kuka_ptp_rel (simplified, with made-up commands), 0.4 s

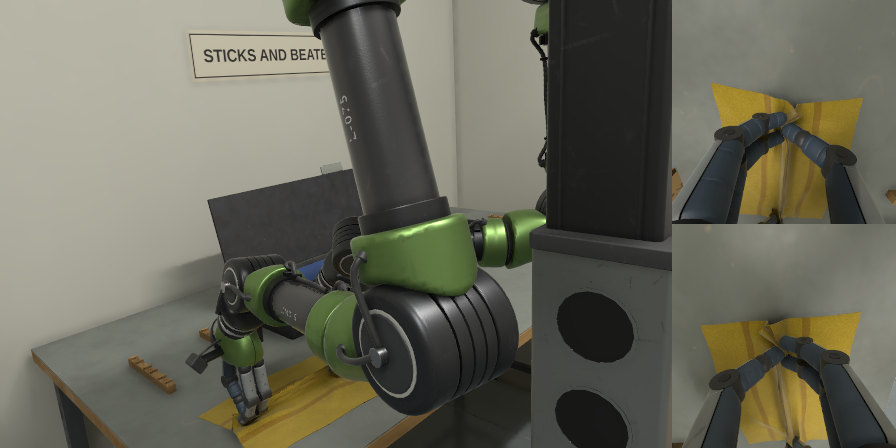R joints -45 -12 104 -30 -65 -129, 367 -7 834, 0 0 -100, -100 0 0, 0, tips 0 -8 145, 12 4 147, -12 3 146. L joints -10 -25 114 -8 -49 -167, 368 184 834, 0 0 -100, 100 0 0, 0, tips 0 6 145, 12 -5 146, -12 -5 146. Torso joints 716. Base. Camera -285 559 1295, 72 -65 -24, -68 -72 -8

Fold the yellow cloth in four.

R: PTP_REL {A1 -0.33, A2 -0.44, A3 4.35, A4 0.69, A5 -3.55, A6 -1.80}
L: PTP_REL {A1 -0.20, A2 -0.76, A3 4.62, A4 0.27, A5 -3.85, A6 -0.44}
